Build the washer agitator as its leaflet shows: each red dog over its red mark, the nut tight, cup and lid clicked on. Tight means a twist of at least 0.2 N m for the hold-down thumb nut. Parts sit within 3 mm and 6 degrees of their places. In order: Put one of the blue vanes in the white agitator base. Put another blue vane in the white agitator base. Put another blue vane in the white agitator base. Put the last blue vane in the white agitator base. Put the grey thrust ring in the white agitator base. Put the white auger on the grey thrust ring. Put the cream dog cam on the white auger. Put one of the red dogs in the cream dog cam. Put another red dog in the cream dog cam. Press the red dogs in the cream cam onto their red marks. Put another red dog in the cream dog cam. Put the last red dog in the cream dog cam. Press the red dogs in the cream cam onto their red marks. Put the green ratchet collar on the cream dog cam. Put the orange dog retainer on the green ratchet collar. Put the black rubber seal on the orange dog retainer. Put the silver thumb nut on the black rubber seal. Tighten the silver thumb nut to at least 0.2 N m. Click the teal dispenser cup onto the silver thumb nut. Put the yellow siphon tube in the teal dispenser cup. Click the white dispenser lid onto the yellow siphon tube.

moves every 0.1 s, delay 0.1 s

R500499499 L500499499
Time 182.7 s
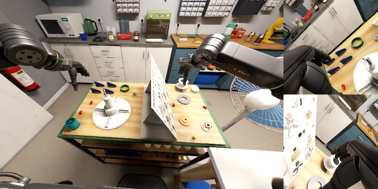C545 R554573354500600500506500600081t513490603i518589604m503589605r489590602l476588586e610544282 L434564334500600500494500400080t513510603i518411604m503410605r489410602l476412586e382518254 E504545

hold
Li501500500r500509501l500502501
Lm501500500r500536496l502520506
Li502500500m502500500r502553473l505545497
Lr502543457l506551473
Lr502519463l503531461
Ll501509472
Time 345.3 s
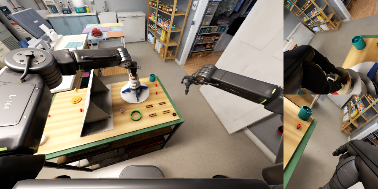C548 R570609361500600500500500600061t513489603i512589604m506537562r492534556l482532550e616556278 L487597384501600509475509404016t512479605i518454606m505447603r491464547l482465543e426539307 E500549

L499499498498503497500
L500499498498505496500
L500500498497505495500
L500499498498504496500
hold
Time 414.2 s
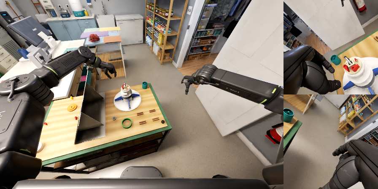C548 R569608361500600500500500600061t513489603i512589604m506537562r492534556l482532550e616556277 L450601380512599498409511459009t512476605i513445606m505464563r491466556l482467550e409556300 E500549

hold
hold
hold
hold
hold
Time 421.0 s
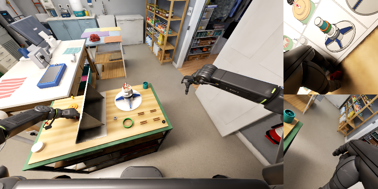C548 R570609361500600500500500600061t513489603i512589604m506537562r492534556l482532550e617556278 L379660334490597524407500463004t512473605i513448606m505464563r491466556l482467550e379573260 E500549

Lt500493500i501507500
hold
Lt501494498i501507498m500500499r500500499
Lt501494497i501507497m500500497r500500498l500500498
Lt501492498i501508498r500500497
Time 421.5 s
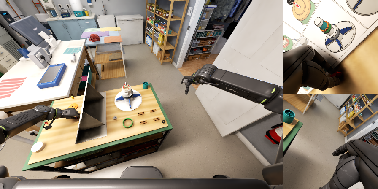C548 R570609361500600500500500600061t513489603i512589604m506537562r492534556l482532550e617556278 L379660334490597524407500463000t513469605i513453605m505464561r491466555l482467549e379573260 E500549

Lm500500497
Lr500499498l501499498
Lm500500498
hold
hold
Lt500496499i500503499
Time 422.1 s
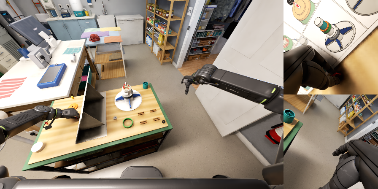C548 R570609361500600500500500600061t513489603i512589604m506537562r492534556l482532550e617556278 L379660334490597524407500463000t512469605i513452606m505464558r492466552l482466547e379573260 E500549

L501499500t500499500i500499500m500500501
Lt500501500
Lt500502500i500499500
L500499499t500503500i500498500
Lt500503500i499497500
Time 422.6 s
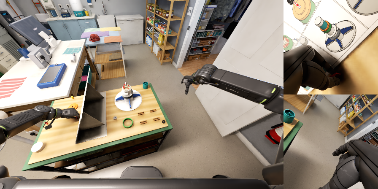C548 R570609361500600500500500600061t513489603i512589604m506537562r492534556l482532550e617556278 L379660334490597524407500463001t512471605i513451606m505464559r492466552l482466547e379574260 E500549

Lt500506499i499493499m500500501r500500501l500500501
Lt500504499i499495499m500500502r500500502l500501502
Li500497499l500501502
Lm500500502r500500502l500501502
Lm500500502
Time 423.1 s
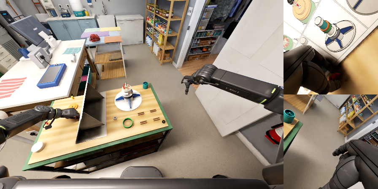C548 R570609361500600500500500600061t513489603i512589604m506537562r492534556l482532550e617556278 L379660334490597524407500463009t512476604i513446605m505464562r492466555l482467549e379573260 E500549

L501498499r500500501l500500501
L501498500r500500501
L500498502
L500499503
L499499504
L499500504i499499501
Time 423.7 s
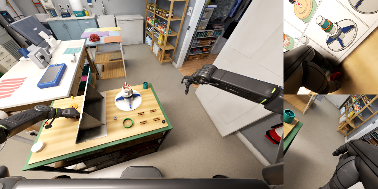C548 R570609361500600500500500600061t513489603i512589604m506537562r492534556l482532550e617556278 L378659335490597524407500463009t512476604i513446605m505464562r492466555l482467550e379574261 E500549

hold
hold
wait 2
Lt500495500i501507499
hold
Lt500495500i501507500
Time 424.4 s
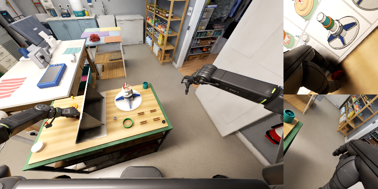C548 R570609361500600500500500600061t513489603i512589604m506537562r492534556l482532550e617556278 L378660336490597524407500463004t512474605i513450605m505464562r492466555l482467550e380574262 E500549

Lt500499500i500501500
Lt501495498i501505498m500500499r500500499
Lt501494498i501506497m500500497r500500497l501500498
Lt501492498i501507498
Lm500500497l501500498
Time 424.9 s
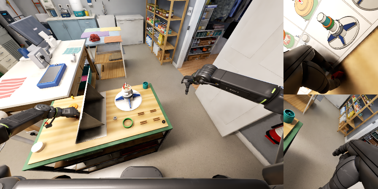C548 R570609361500600500500500600061t513489603i512589604m506537562r492534556l482532550e617556278 L378660336490597524407500463002t512473604i513451605m505463560r492466553l482467549e380574262 E500549

Lm500500497r500500498l500500498
Lt501494498r500500498
hold
hold
L503485501500497501500m500500498r500499499l500499499
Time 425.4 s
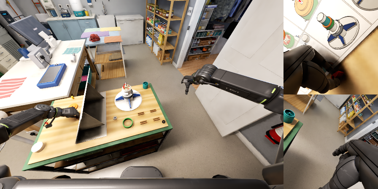C548 R570609361500600500500500600061t513489603i512589604m506537562r492534556l482532550e617556278 L378659336490597524407500463002t513472604i513451605m505463557r492466551l482467546e380574262 E500549

L505470504500495501500
L509453509500490500500
L513442513501486500500
L516436516501483500500
L517433518501482499500
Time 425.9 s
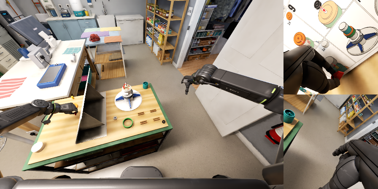C548 R570609361500600500500500600061t513489603i512589604m506537562r492534556l482532550e617556278 L381645339487597522412499452002t513472604i513451605m506463555r492465550l482466545e375564256 E500549

L517432519500482499500
L517431519500481499500
L517431519500481499500
L517431519500481500500
L517431519501481500500
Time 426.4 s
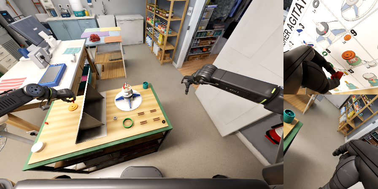C548 R570609361500600500500500600061t513489603i512589604m506537562r492534556l482532550e617556278 L387618347482597519427499432002t513472604i513452605m506463555r492465550l482466545e374556253 E500549

L517432519501480500500
L517432519500480500500
Re500500501 L517432519500480500500e506486522
L518433519500481500500e509484527
L521436519501481500500e511484530
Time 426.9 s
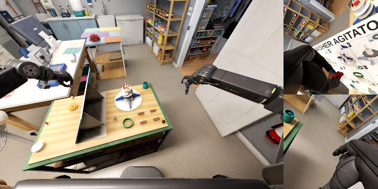C548 R570609361500600500500500600061t513489603i512589604m506537562r492534556l482532550e617556278 L394591355477597513448499415002t513472604i513452605m506463555r492465550l482466545e375551259 E500549

L531449519501481500500e514484533
L543464519501481500500
L555479519500481500500
L563490519500481500500
L568497519500481500500e532483546
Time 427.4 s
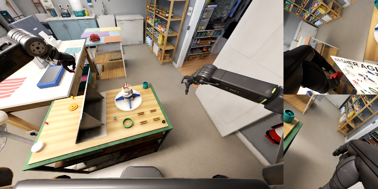C548 R570609361500600500500500600061t513489603i512589604m506537562r492534556l482532550e617556278 L411574364475597506475499403002t513472604i513452605m506463555r492465550l482466545e382546274 E500549

L568503516501481500500e535476543
L564513509501481500500e536473538
L558525500501481500500e535474532
L553536492501481500500e536475529
L549545487501481500500e538478528
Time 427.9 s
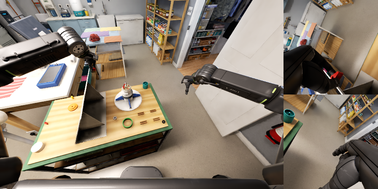C548 R570608361500600500500500600061t513489603i512589604m506537562r492534556l482532550e617556278 L437580367474597499501499400002t513472604i513452605m506463555r492465550l482466545e396536289 E500549

L547549485501481500500e543480529
L546551484500481500500e550482530
L546551484500481500500e558484530
L544548485500482500500e562488528
L531534488501487500500e548493520
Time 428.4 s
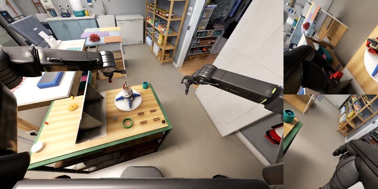C548 R570609361500600500500500600061t513489603i512589604m506537562r492534556l482532550e617556278 L454599362475597493525500403002t513472604i513452605m506463555r492465550l482466545e416529300 E500549

hold
L505506496
L500501498500499499500
hold
hold
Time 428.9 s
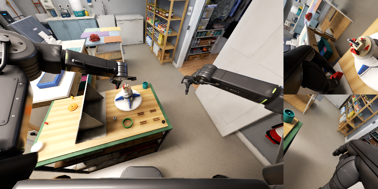C548 R570608361500600500500500600061t513489603i512589604m506537562r492534556l482532550e617556278 L460606360476597492533500406002t513472604i513452605m506463555r492465550l482466545e422528303 E500549

B501496500
B504485500
B507472500
B508465500
B508466500
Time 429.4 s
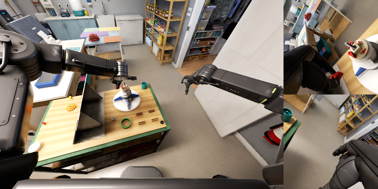C548 R571608361501600500500500600061t513489603i512589604m506537562r492534556l482532550e618556278 L461606360476597492533500406002t513472604i513452605m506463555r492465550l482466545e424528303 E500549

B506475500
B502489500
hold
hold
Lt500495499r500500499
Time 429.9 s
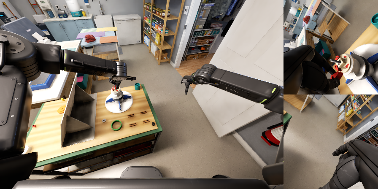C548 R568608360500600500500500600061t513489603i512589604m506537562r492534556l482532550e615556278 L459606360476597492533500406002t513472604i513452605m506463555r492465550l482466545e420528302 E500549

hold
hold
hold
hold
hold
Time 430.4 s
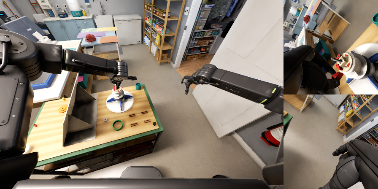C549 R570609361500600500500500600061t513489603i512589604m506537562r492534556l482532550e616556277 L460606360475597491533500406002t512472604i513452605m506463555r492465549l482466545e421528303 E500549

hold
hold
hold
hold
L499500502500499500500
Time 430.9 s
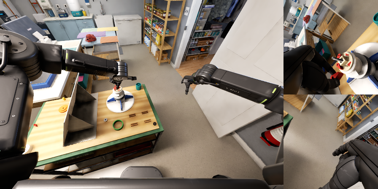C548 R570609361500600500500500600061t513489603i512589604m506537562r492534556l482532550e616556278 L460606360476597491533500406002t512472604i513452605m506463555r492465549l482466545e422528303 E500549

L497501518500493500500
L496503536501485500500
L496508546501479500500
L498515545501478500500
L498526532501480500500
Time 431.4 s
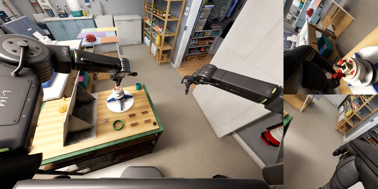C548 R570609361500600500500500600061t513489603i512589604m506537562r492534556l482532550e617556278 L460608373478597487551500414002t512472604i513452605m506463555r492465549l482466545e432535308 E500549

L498534518502484500500e531534510
L498528506502490500500
hold
hold
hold
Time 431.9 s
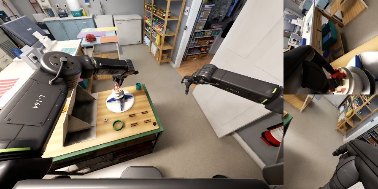C548 R570608361500600500500500600061t513489603i512589604m506537562r492534556l482532550e617556277 L459617377480597485563501422002t512472604i513452605m506463555r492465549l482466545e439544310 E500549

hold
hold
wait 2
L497499498
hold
hold
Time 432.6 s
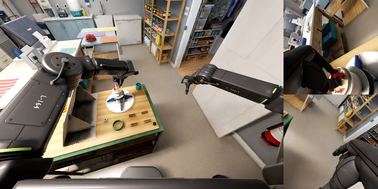C548 R570608361500600500500500600061t513489603i512589604m506537562r492534556l482532550e616556277 L459617377480597485563501422002t512472604i513452605m506463555r492465549l482466545e439544310 E500549

hold
L499500499
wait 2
L500500498502499500500
L501500498503499500500
L502500499504499501500
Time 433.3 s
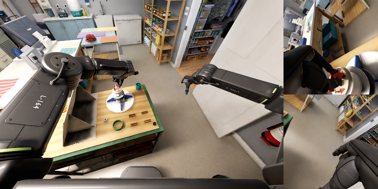C548 R570608361500600500500500600061t513489603i512589604m506537562r492534556l482532550e616556277 L459618377480597486563502423002t512472604i513452605m506463555r492465549l482466545e439544310 E500549

L502500499505500501500
hold
hold
Lt502494499
hold
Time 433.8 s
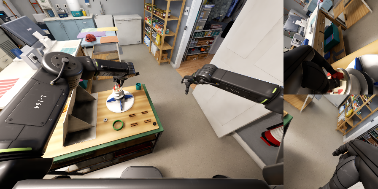C548 R570608361500600500500500600061t513489603i512589604m506537562r492534556l482532550e616556277 L460618378479597490563506423002t513472605i513452605m506463555r492465549l482466545e439544310 E500549

hold
hold
L499501498500500499500
L499502498499501498500
L499505498
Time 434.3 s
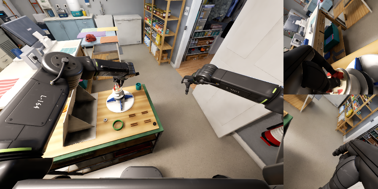C548 R570608361500600500500500600061t513489603i512589604m506537562r492534556l482532550e616556277 L460618378480597490563506423002t513472605i513452605m506463555r492465549l482466545e439544310 E500549

L499507498
L499508499
L499508499
hold
Lt500494498
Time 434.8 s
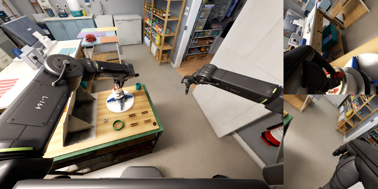C548 R570608361500600500500500600061t513489603i512589604m506537562r492534556l482532550e616556277 L460621378480597490562504422002t513472605i513452605m506463555r492465549l482466545e439546310 E500549

hold
hold
hold
Lt500496499i501505498
Lt500499500i500502500
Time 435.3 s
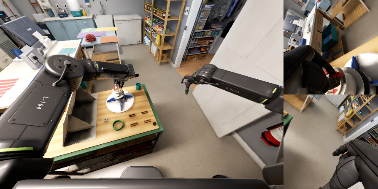C548 R570608361500600500500500600061t513489603i512589604m506537562r492534556l482532550e616556277 L460621378480597490562504422002t513472604i513452605m506463555r492465549l482466545e439546310 E500549

Lt500501500i500499500
Lt500501500i500499500
Lt500502500i500498500
Lt500502500i499497500
Lt500505500i499493500m500500501r500500501l500500501
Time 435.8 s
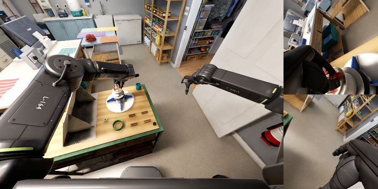C548 R570608361500600500500500600061t513489603i512589604m506537562r492534556l482532550e616556277 L460621378480597490562504422006t512475605i513449606m506463555r492465549l482466545e439546310 E500549

Lt500505500i499492500m500500502r500501503l500501502
Li500494500r500502504l500501503
Lm500500502r500502505l501501503
Lm500500502r500500504
Lr500499504
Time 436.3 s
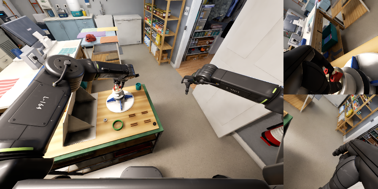C548 R570608361500600500500500600061t513489603i512589604m506537562r492534556l482532550e616556277 L460621378480597490562504422014t512479605i513442606m506463558r492467554l482467549e439546310 E500549

Lm500500502r500499504l500500501
L498499499r499499504
Lm500500502r499499502
L499499502
L500500504m500500502
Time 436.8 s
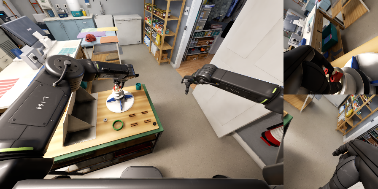C548 R570608361500600500500500600061t513489603i512589604m506537562r492534556l482532550e616556277 L460621378480597490563504422014t512480605i513442606m506464561r491466558l482467550e439546310 E500549

L500500507
L499500510r500500499
L497499511
L495499510r501500498
L493499508
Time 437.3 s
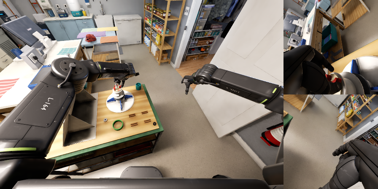C548 R570608361500600500500500600061t513489603i512589604m506537562r492534556l482532550e616556277 L460622382480597489563504422014t512480605i513442606m506464562r491466557l482467550e442549311 E500549

L492499506
L491499504r500500499
L492499502
L493499501
hold
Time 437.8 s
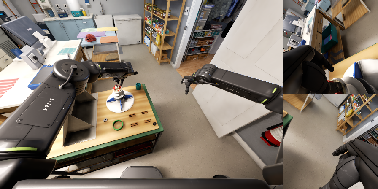C548 R570608361500600500500500600061t513489603i512589604m506537562r492534556l482532550e616556277 L457622384480598490563504422014t512480605i513442606m506464562r492466556l482467550e441550311 E500549

hold
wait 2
L499499499
L500498500
L501493500
L500487500
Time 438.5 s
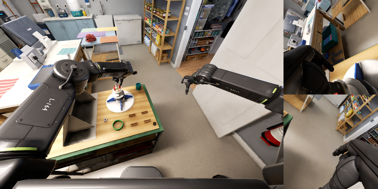C548 R570608361500600500500500600061t513489603i512589604m506537562r492534556l482532550e616556277 L457621385480598490563504422014t512480605i513442606m506464562r492466556l482467550e442550311 E500549

L499478499e501487500
L499473498
L499478498
hold
hold
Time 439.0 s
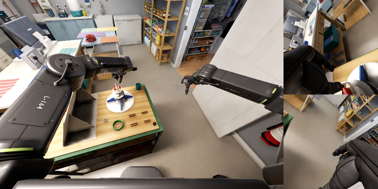C548 R570609361500600500500500600061t513489603i512589604m506537562r492534556l482532550e616556278 L457613385480598490563504422014t512480605i513442606m506464562r492466556l482467550e441545311 E500549

hold
hold
hold
L500501490496505500500
L500504483492511499500
L501508478489515499500
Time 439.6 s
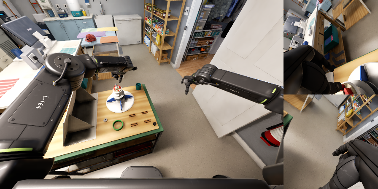C548 R570609361500600500500500600061t513489603i512589604m506537562r492534556l482532550e616556277 L457613384480597488560503420014t512480605i513442606m506464562r492466556l482467550e439544310 E500549

L501511477488515499500
L501512481490512499500
L500511487493508499500
L500507492
hold
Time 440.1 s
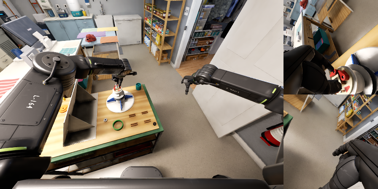C548 R570609361500600500500500600061t513489603i512589604m506537562r492534556l482532550e617556277 L458618376478595479546491412014t512480605i513442606m506464562r492466556l482467550e434544309 E500549

hold
L499500498
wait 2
L499501499
L499502498
L499503498
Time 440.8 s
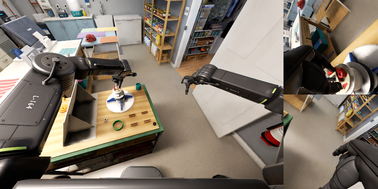C548 R570609361500600500500500600061t513489603i512589604m506537562r492534556l482532550e616556277 L458619376478595478545490411014t512480605i513442606m506464562r492466556l482467550e434544309 E500549

hold
L500501499
hold
L501500499
hold
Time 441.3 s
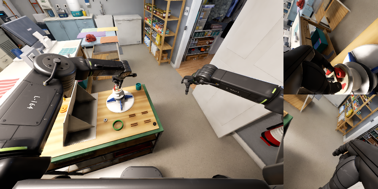C548 R570609361500600500500500600061t513489603i512589604m506537562r492534556l482532550e616556277 L458620376478595478545490411014t512480605i513442606m506464562r492466556l482467550e434544309 E500549

hold
hold
hold
hold
L500499499
hold
